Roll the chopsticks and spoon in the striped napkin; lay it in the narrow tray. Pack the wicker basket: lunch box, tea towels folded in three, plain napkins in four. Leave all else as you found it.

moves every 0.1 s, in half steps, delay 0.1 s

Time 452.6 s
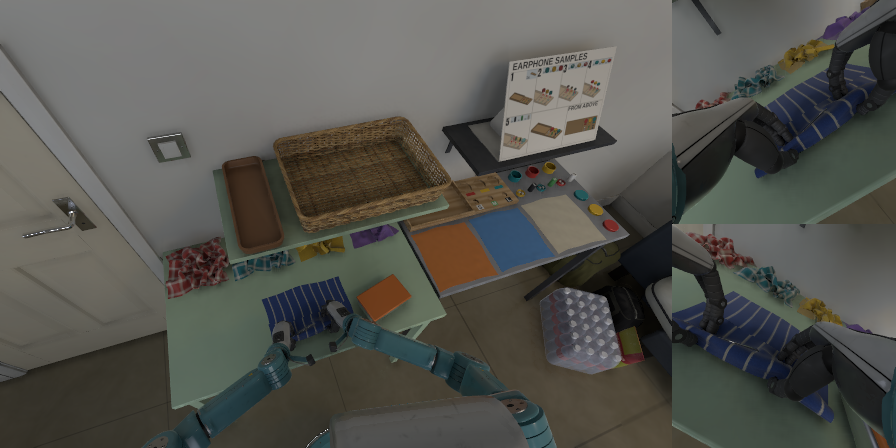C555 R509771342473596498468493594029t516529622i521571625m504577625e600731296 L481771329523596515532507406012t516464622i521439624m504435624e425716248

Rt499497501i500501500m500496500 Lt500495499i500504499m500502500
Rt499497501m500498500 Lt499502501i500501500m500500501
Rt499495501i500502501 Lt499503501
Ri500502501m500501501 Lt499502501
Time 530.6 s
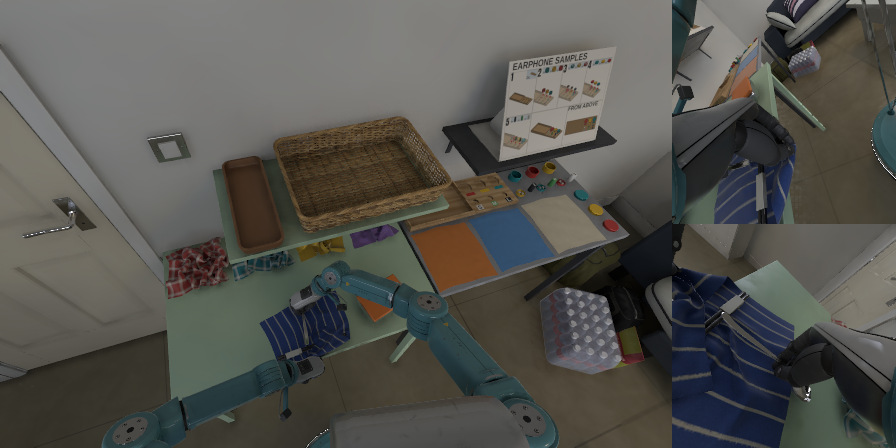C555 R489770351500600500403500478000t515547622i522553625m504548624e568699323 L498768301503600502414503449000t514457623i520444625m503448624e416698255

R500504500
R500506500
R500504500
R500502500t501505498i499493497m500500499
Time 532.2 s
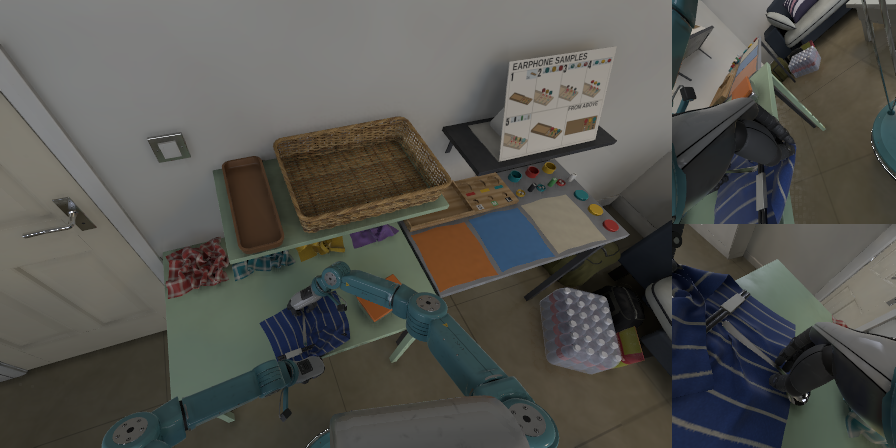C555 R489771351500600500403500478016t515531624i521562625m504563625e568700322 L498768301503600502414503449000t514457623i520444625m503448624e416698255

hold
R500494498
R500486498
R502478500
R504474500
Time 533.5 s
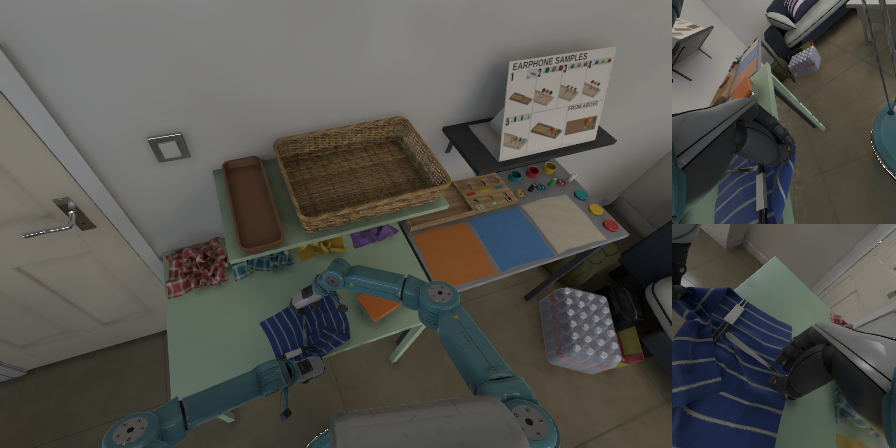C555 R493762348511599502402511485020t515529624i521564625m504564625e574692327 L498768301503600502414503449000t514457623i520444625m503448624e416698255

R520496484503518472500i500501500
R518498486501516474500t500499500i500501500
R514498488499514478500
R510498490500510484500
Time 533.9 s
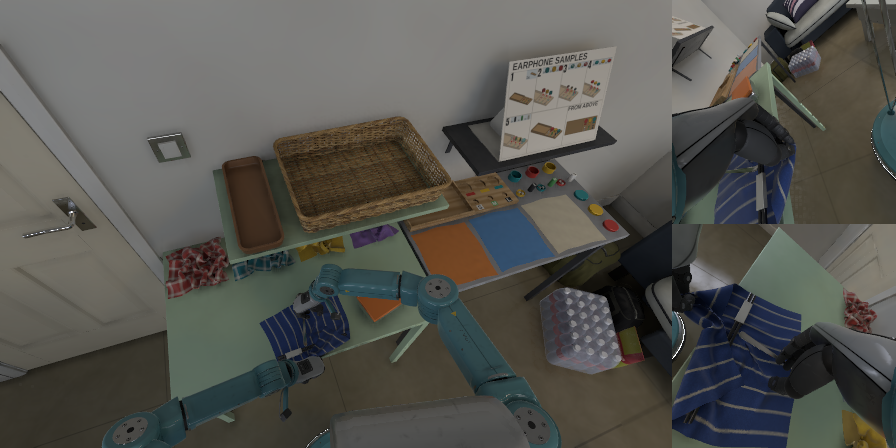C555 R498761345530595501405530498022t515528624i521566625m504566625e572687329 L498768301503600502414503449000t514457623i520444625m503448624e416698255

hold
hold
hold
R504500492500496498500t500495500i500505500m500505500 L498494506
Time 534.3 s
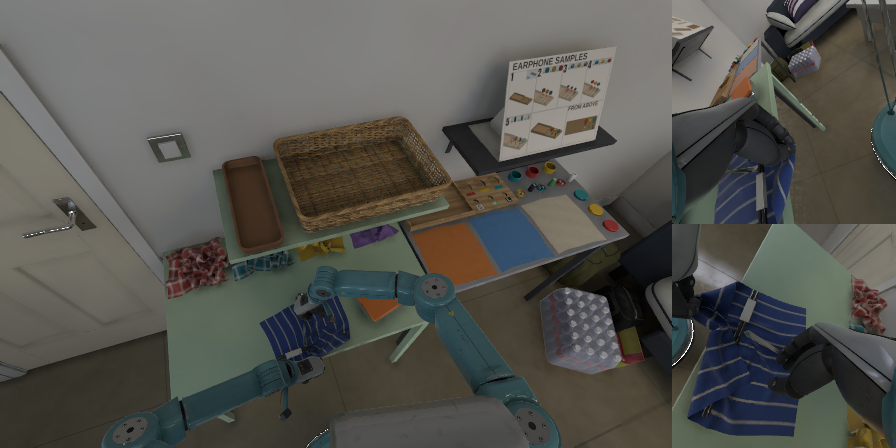C555 R499761343537593500407537502023t515528624i521566625m504566625e570686328 L498768301503600502414503449000t514457623i520444625m503448624e416698255

R506502482500492496500t500497500i500503500m500503500 L494486512
R505504474500488494500t500492500i500508500m500508500 L492478516
R503504470500486494500t500497500i500502500m500502500 L490474520
R503504468500486494500t500493500i500507500m500507500 L491472522
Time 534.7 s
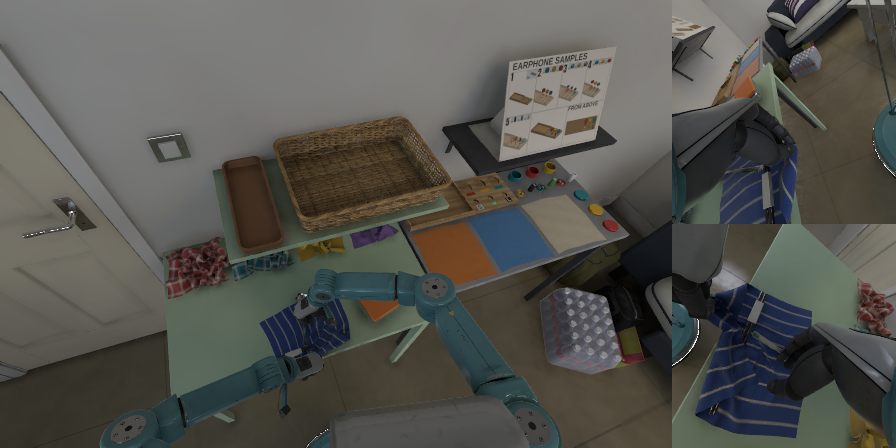C555 R500761340539592501408539497032t515524624i521570625m504571625e570685328 L497765303503600502414503449000t514457623i520444625m503448624e416696256

R503504470500486494500t500498500i500502500m500502500 L491472522
R505502476500488496500t501493500i500507500m501507500 L492478516
R506500482500490498500t501490500i500509500m501509500 L494484512
Rm500508500 L498492506
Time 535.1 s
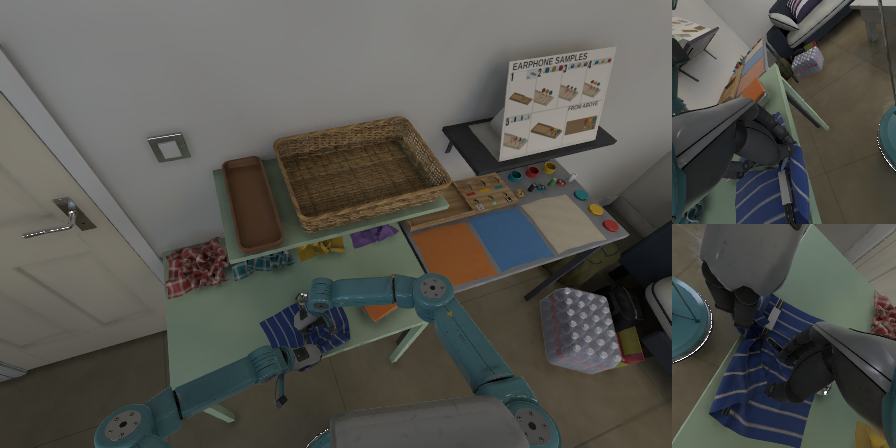C555 R501762334543590506410543488043t515518624i521576625m504576625e569685328 L496759307503600502414504449000t514457623i520444625m503448624e415692258

hold
R500500500t500498500
hold
hold
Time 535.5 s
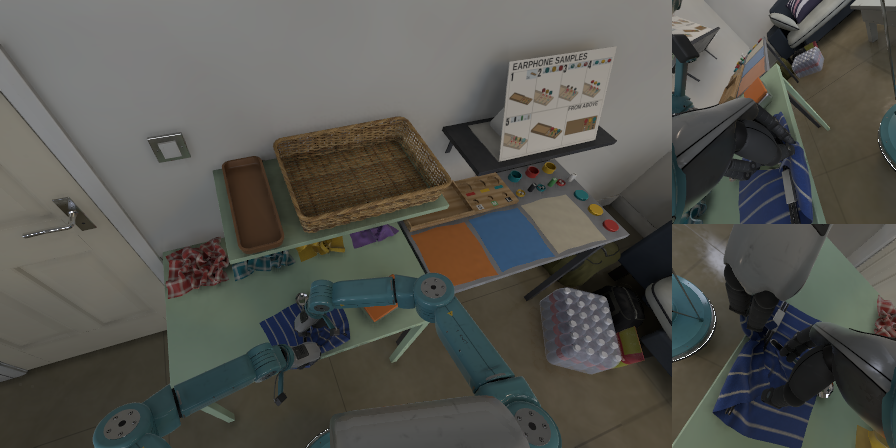C555 R502762333543590507411543486060t515509624i521584625m504584625e570685328 L495758308503600502414503449000t514457623i520444625m503448624e415691258

Ri500501500
Rt516509501i501511499m500505501
Rt541529495i502529494m500518502
Rt553553479i504545483m500544495
Rt537568461i504545475m501559479
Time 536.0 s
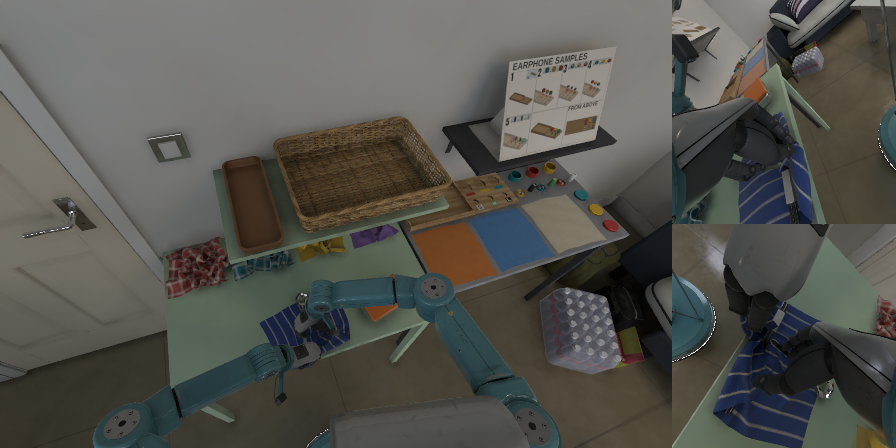C555 R502762333543590507411543486060t545525624i522604622m504597627e570685328 L495758308503600502414503449000t514457623i520444625m503448624e415691258

Rt499570454i503526482m501542481
Rt485546467i502511490m501518487
Rt488519487i501505494m500508492
Rt497500501i497494506m499498501
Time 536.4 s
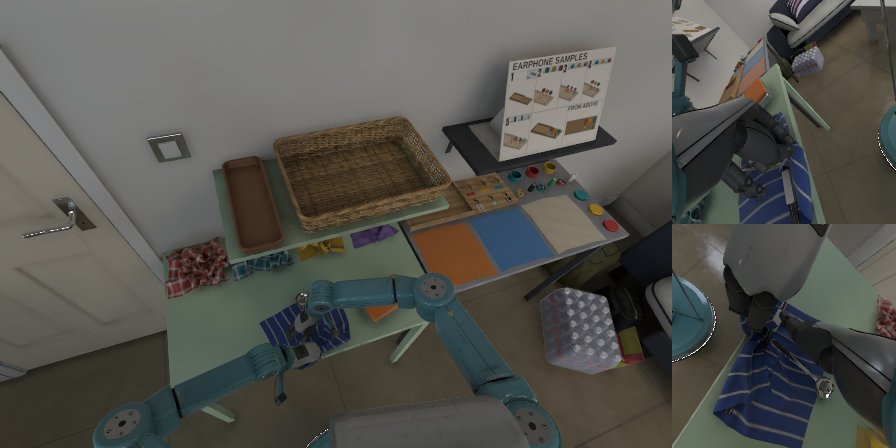C555 R502762333543590507411543486027t561601576i526639601m505647609e570685328 L495758308503600502414503449000t514457623i520444625m503448624e415691258

Rt497486510i491463525m499464517
Rt488472513i491428528m500413507
Rt476460507i495420515m502407470
Rt468458496i499448502m502438453
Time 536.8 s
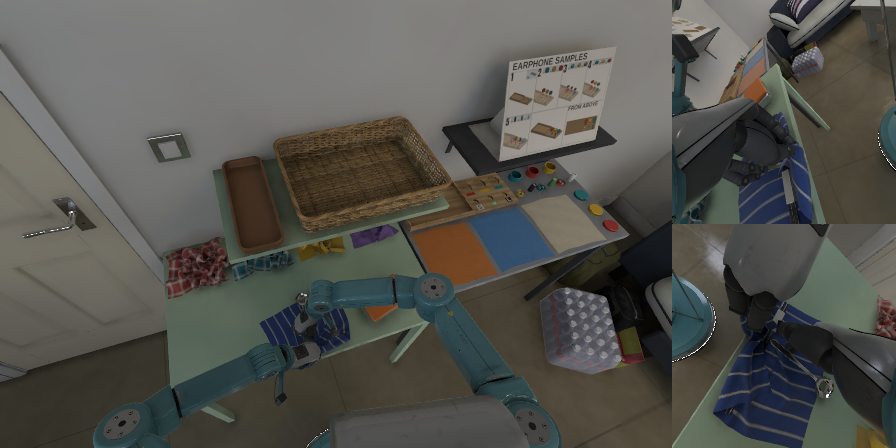C555 R502762333543590507411543486000t551583588i517589628m504583622e570685328 L495758308503600502414503449000t514457623i520444625m503448624e415691258

Rt476470493i501476497
Rt487485494i500494499m501496488
Rt494496497m501499494
R498500500498500498500t498498498i500497499
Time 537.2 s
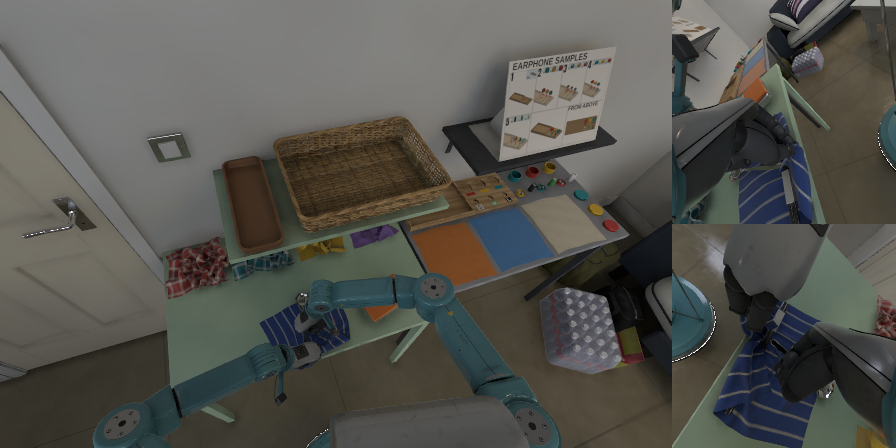C555 R502762333543590507411543486000t524547581i517553626m506544578e570685328 L495758308503600502414503449000t514457623i520444625m503448624e415691258

R494502496492502500500t498498499i500496499 L500500496506500504500
R488504488482504502500i500496499 L502500494514500508500
R482506484476504505500t499498500 L504500490518500512500
R480508482472502505500 L506502490520500514500
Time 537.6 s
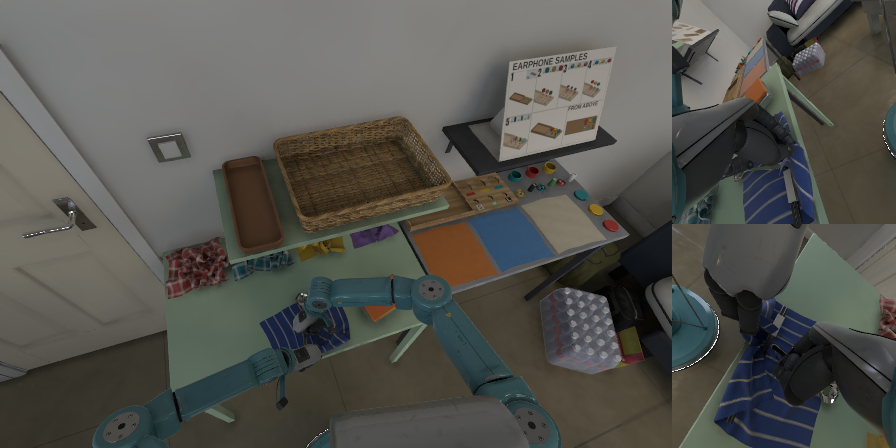C555 R500762331542591498410541484000t522545580i517548625m507544575e568687328 L495758307499600508414504449000t514457623i520444625m503448624e415692257

R482510480476502505500 L504500492520500512500
R486512480482502504500 L504500492516498508500
R492514482490502502500 L502500496508498504500
R496516484 L502500498502500502500
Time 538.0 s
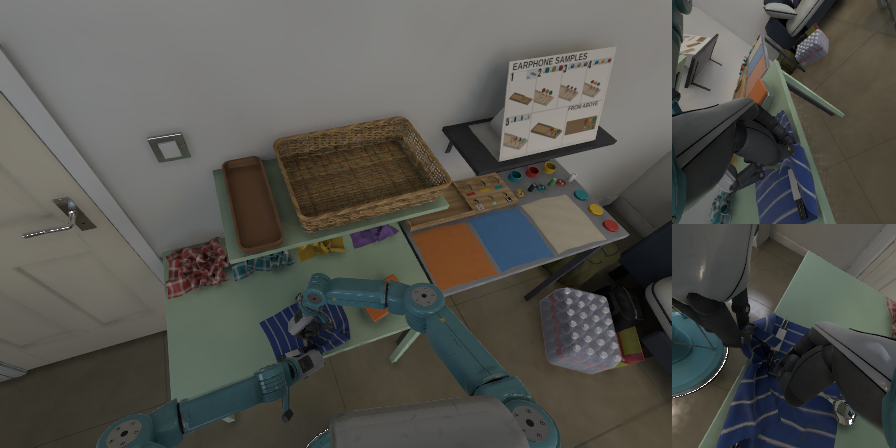C555 R496765327539590483409536479000t521544580i517547624m507544575e565692325 L496758306492597521414504449000t514457623i520444625m503448624e415697254

R500516486
R502514488 L500500500
hold
hold
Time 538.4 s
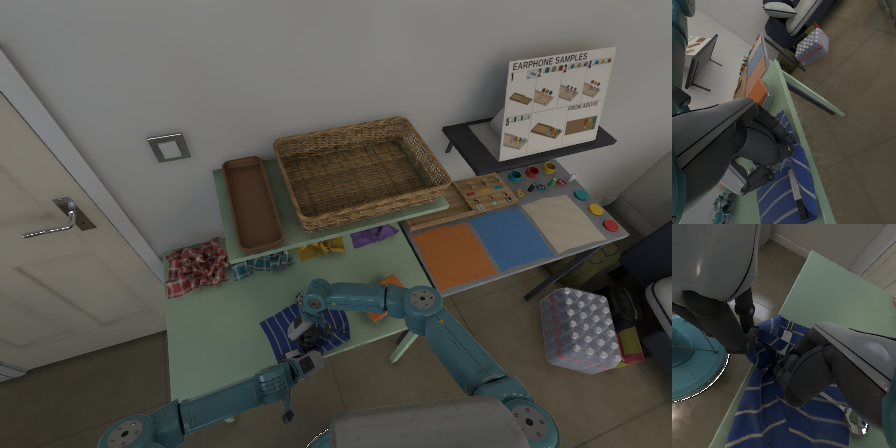C555 R496768324539590482409535479000t521544580i517547624m507544575e565694324 L496758306491597521414503449000t514457623i520444625m503448624e415697254

hold
R498504498
R498510494
R498512490
R500510490
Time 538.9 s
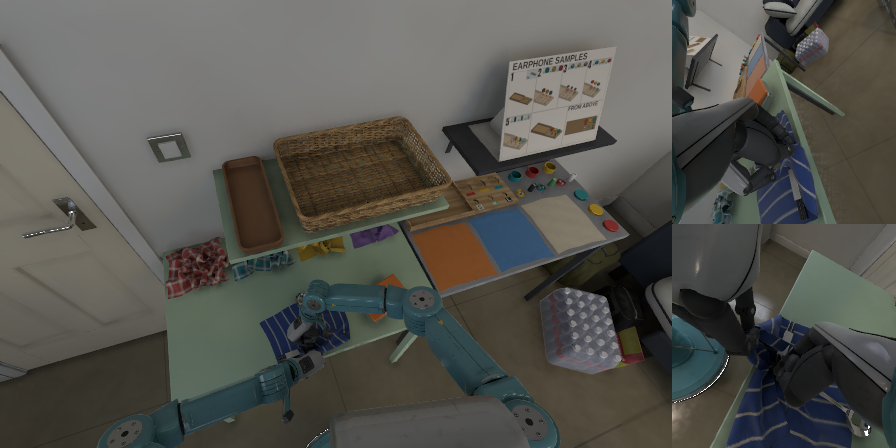C555 R496769323539590482409535479000t521544580i517547624m507544575e564694323 L496758306491597521414503449000t514457623i520444625m503448624e415697254

R506506490
R512504492
R518502496
R522500497
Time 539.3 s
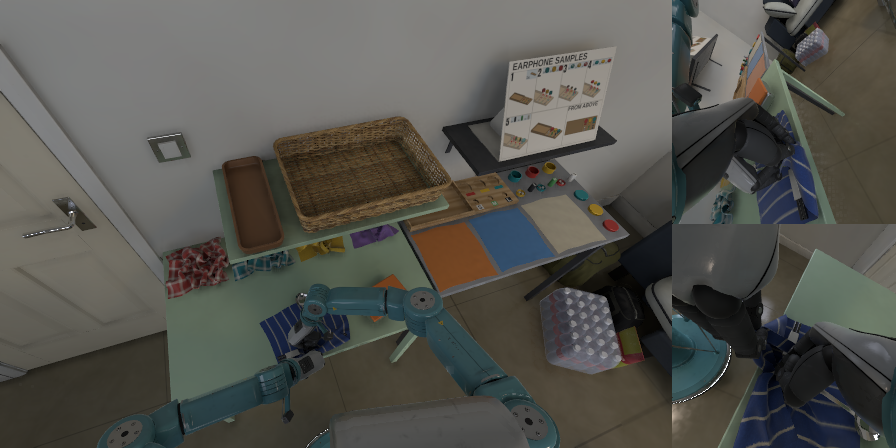C555 R497770321539590482409535479000t521544580i517547624m507544575e566695324 L496758306491597521414503449000t514457623i520444625m503448624e415697254

R524500503
R524500507
R526498511
R528496515
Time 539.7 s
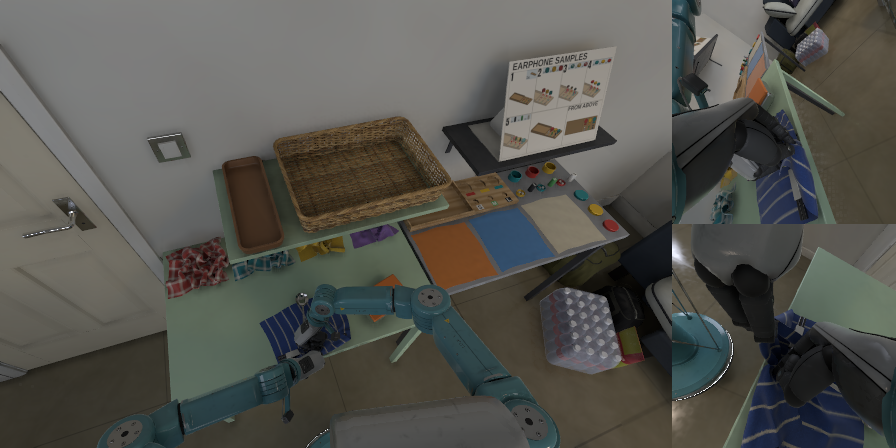C555 R502770321539590482409535479000t521544580i517547624m507544575e571695325 L496758306491597521414503449000t514457623i520444625m503448624e415697254

R532496519
R535494521
R532492519e524486511
R526494517
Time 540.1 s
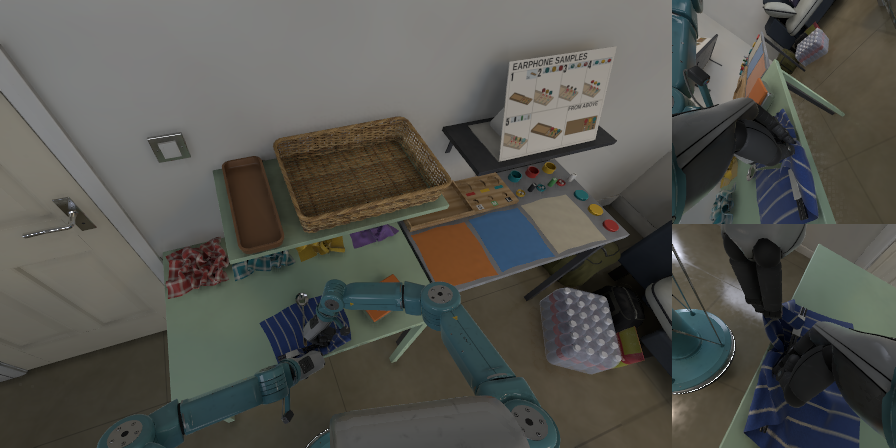C555 R508769325539590482409535480000t521544580i517547624m507544575e577694327 L496758306491597521414503449000t514457623i520444625m503448624e415697254

R516498512
hold
R500500500
hold
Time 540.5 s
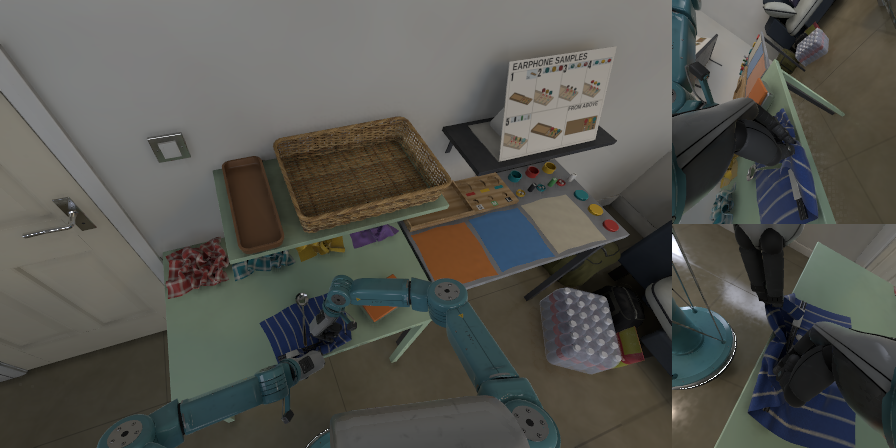C555 R512769328539590482409535479000t521544580i517547624m507544575e580692328 L496758306491597521414503449000t514457623i520444625m503448624e415697254

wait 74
R500498500
R502486500 L502502496498494498500
R506476500 L502506492496486498500
R508470500 L502510490496480496500
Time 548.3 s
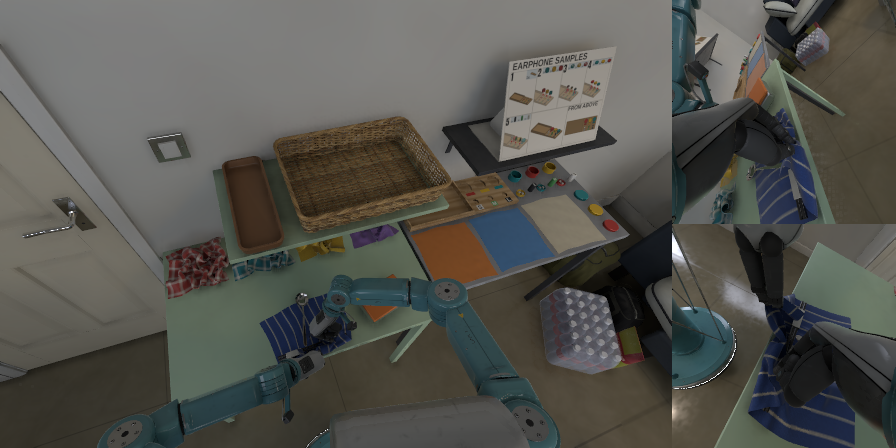C555 R512768328539590482409535479000t521544580i517547624m507544575e580692329 L496759306492598520415504447000t514457623i520444625m503448624e415697253

R512470498 L504512486494476494500
R518476500500500502500 L502512486494474494500
R524484499502498508500 L502512486494472494500e508522488
R532488499504498514500 L502512490494472496500
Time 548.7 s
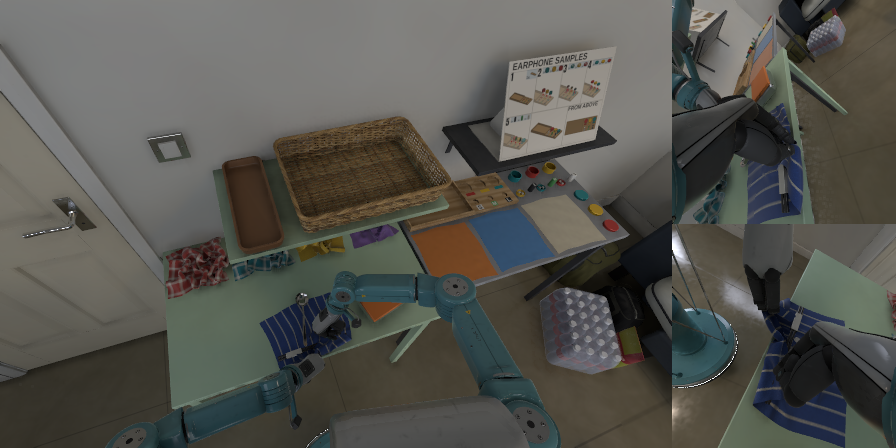C555 R515762327538591483409535479000t521544580i517547624m507544575e585688330 L496761303492599515425504434000t514457623i520444625m503448624e416703250

R540490497504496520500 L502514490496470496500
R546490495505496524500 L500514490496468494500
R548492495507498526500 L500516490496466494500
R546494495507498524500 L500516490498466494500
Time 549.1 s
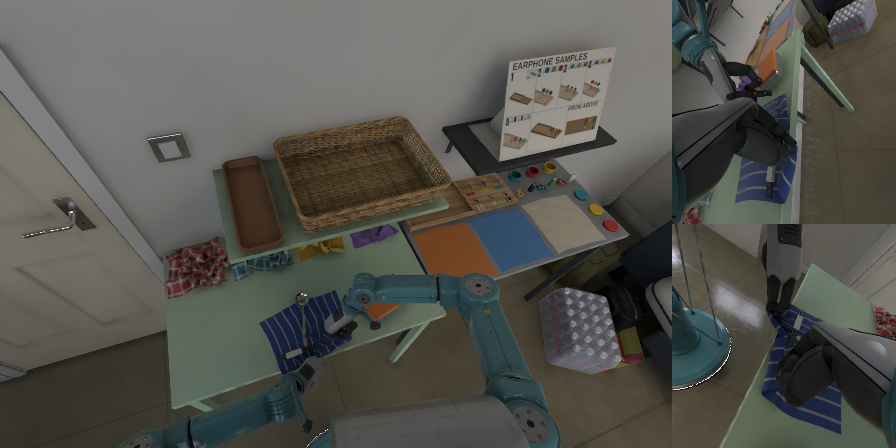C555 R522759327526596487405523478000t521544580i517547624m507544575e600688330 L497764300493599509442504419000t514457623i520444625m503448624e419708247

R542494497507498522500 L500516490498464494500
R534494497504498518500 L500518490498464494500
R524496497502500514500 L500518492498464496500
R512500498 L500516492498466496500
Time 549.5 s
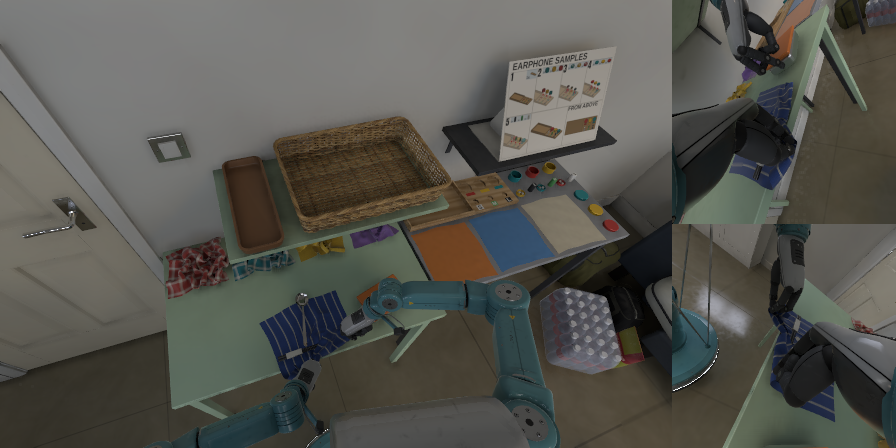C555 R530758326510599492403508478000t521544580i517547624m507544575e616688326 L497767298496600505465504406000t514457623i520444625m503448624e423715243

R504502500500500502500 L500514492500470496500e518522490
L500514494500474496500
L500512494500476496500
L500508496500482496500
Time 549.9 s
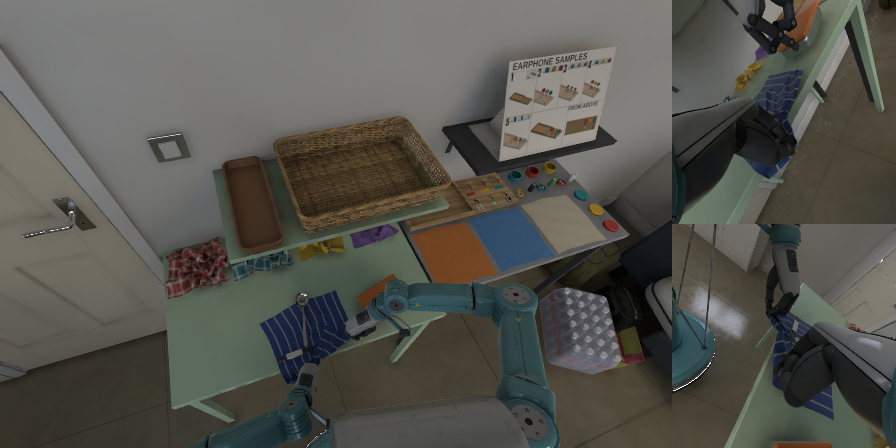C555 R532758326507600493403505478000t521544580i517547624m507544575e619688324 L497771296498600504487504401000t514457623i520444625m503448624e427721240

L500506496500488498500
L500502498500492500500
hold
L500500500
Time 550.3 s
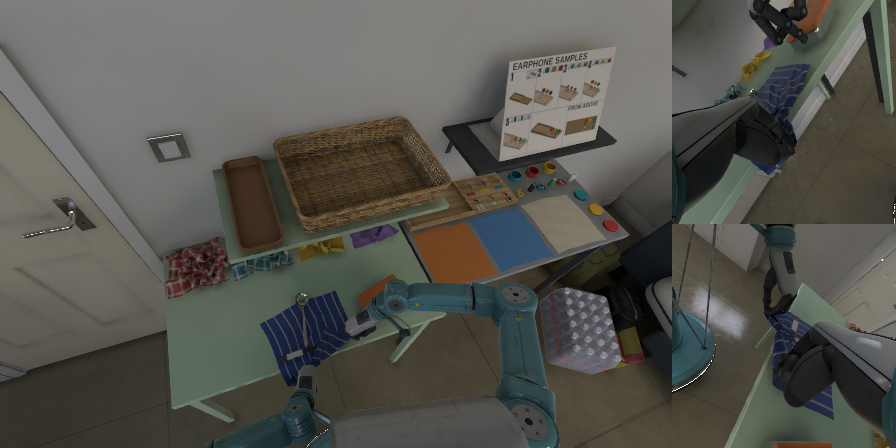C555 R532758326507599493403505478000t521544580i517547624m507544575e619688324 L497772296500600504498504400000t514457623i520444625m503448624e429723239

hold
hold
R498498498500500502500
R490496496498498506500
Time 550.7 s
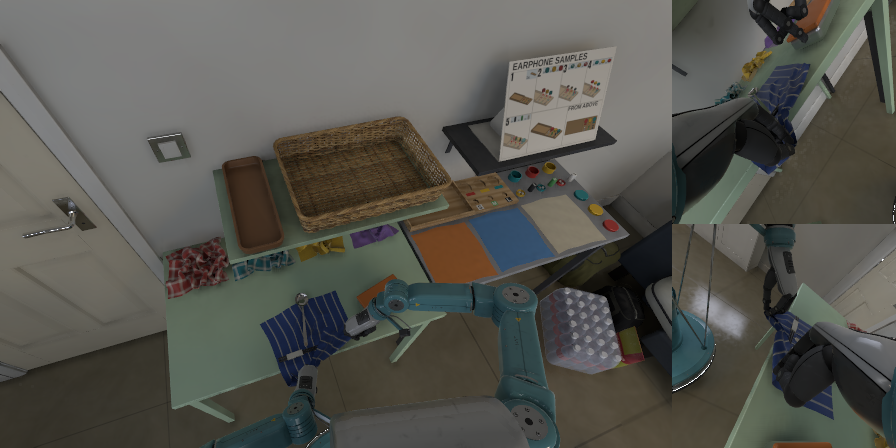C555 R532758326507599493403505478000t521544580i517547624m507544575e618688324 L497772296500600504498504400000t514457623i520444625m503448624e429723239

R480492490496496512500
R470486487494494518500e496504500
R462478485495492524500e492502502
R452472485495492530500e494508500
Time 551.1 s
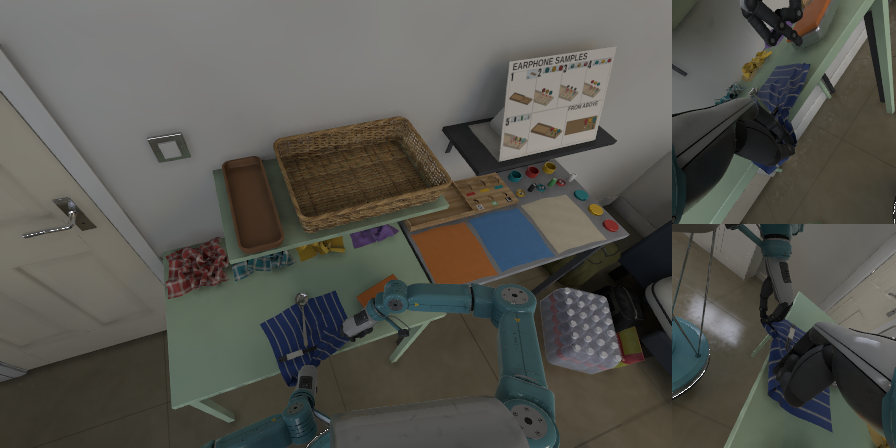C555 R528756324499600490403496475000t521544580i517547624m507544575e618689324 L497772296500600504498504400000t514457623i520444625m503448624e429723239

R444466487495496538500e494514498
R438460493497500542500e492516496
R432452502499504546500e490518496
R430448512501508548500e490522496
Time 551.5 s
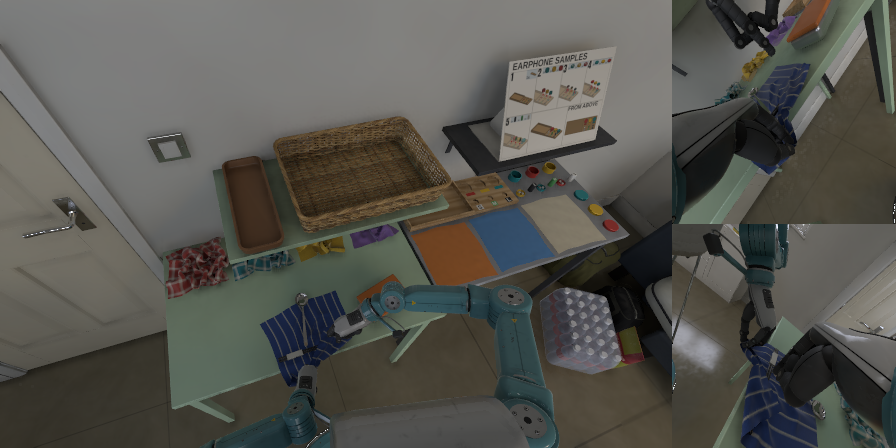C555 R515749322474596487408471472000t521544580i517547624m507544575e616691324 L497772296500600504498504400000t514457623i520444625m503448624e429723239

R433446526503516548500e490524494
R439448541507524544500e490524492
R447454555509532538500e490526492
R458468567509540532500e490528490
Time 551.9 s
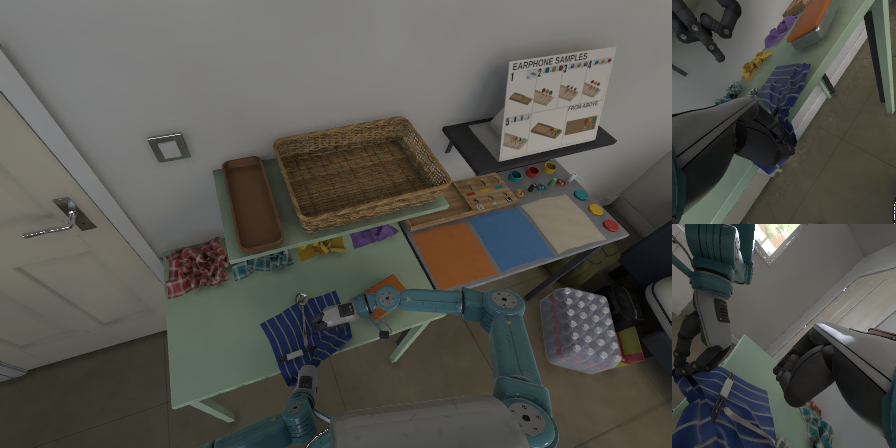C555 R499737327442581494421442481000t521544580i517547624m507544575e614695323 L497772296500600504498504400000t514457623i520444625m503448624e429723239

R470482579509546522500e490528490
R484500582510548508500
R500524578506546494500e488530488
R512540572504544484500e488528486
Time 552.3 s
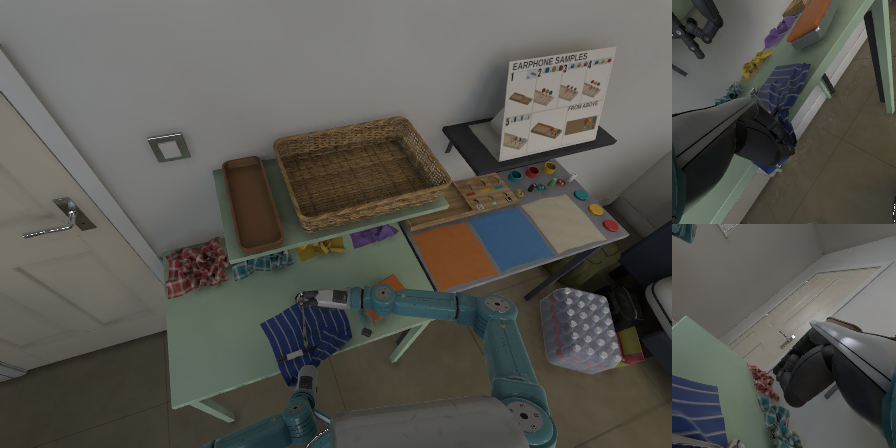C555 R492732344433571519427431500000t521544580i517547624m507544575e611701322 L497772296500600504498504400000t514457623i520444625m503448624e429723239

R521556558499538474500e488528486
R529566541495530466500e488526488
R535570523489520458500e488522490
R536564509487510456500e486516492
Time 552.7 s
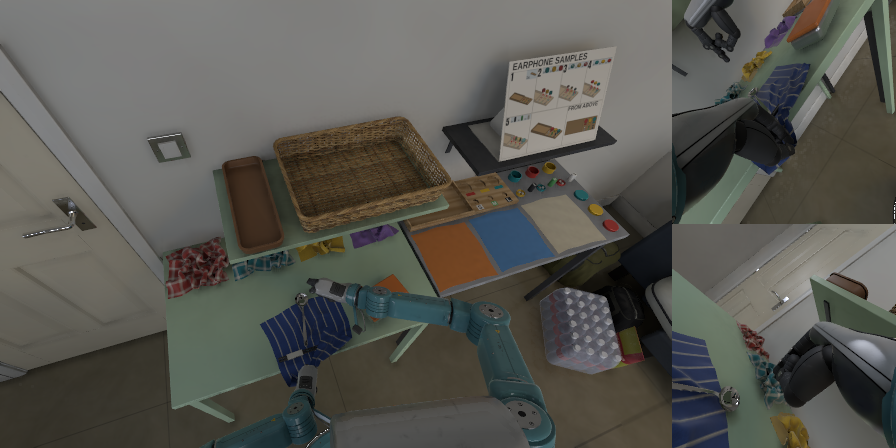C555 R497744358454582535419445522000t521544580i517547624m507544575e608706319 L497772296500600504498504400000t514457623i520444625m503448624e429723239

R534556495483500458500e486512494
R530544483481492462500e486510498
R525530475481486466500e486506500
R521516471481480470500e486502502
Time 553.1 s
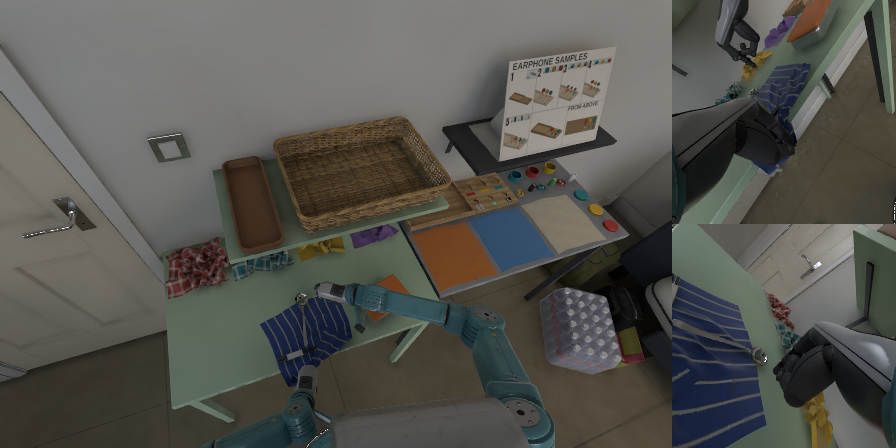C555 R505757357481595525408474528000t521544580i517547624m507544575e606709318 L497772296500600504498504400000t514457623i520444625m503448624e429723239

R517504468481476476500e486498502
R513498468482476482500e488498504
R509492470484476486500e488498504
R507490474486478490500e490498504
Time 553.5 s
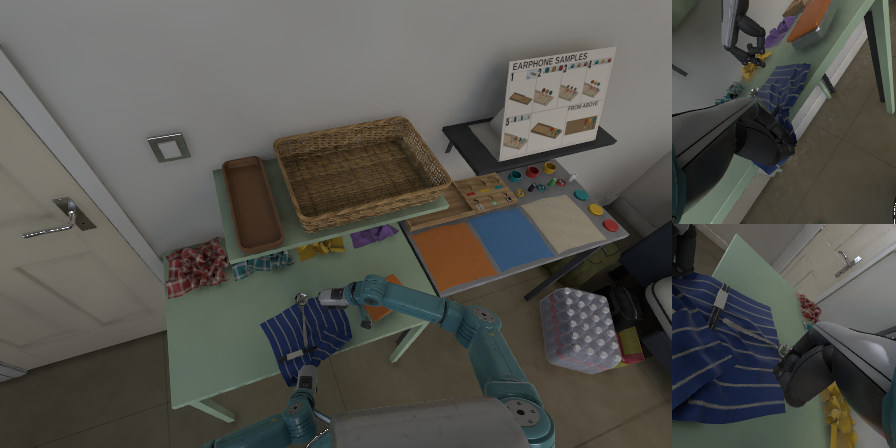C555 R510759350496599510401494515000t521544580i517547624m507544575e603709318 L497772296500600504498504400000t514457623i520444625m503448624e429723239

R505488478488480494500e492496504
R504490484492486498500e494498502
R502494490496490498500
R500498494
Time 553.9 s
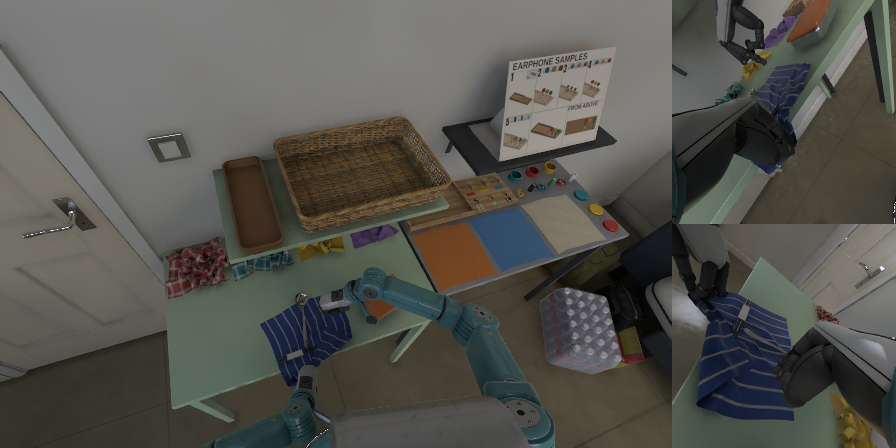C555 R511756345500600501400500501000t521544580i517547624m507544575e602709319 L497772296500600504498504400000t514457623i520444625m503448624e429723239

hold
hold
hold
Rt500501503i499505502m499500501
Rt499498518i499520504m499501513
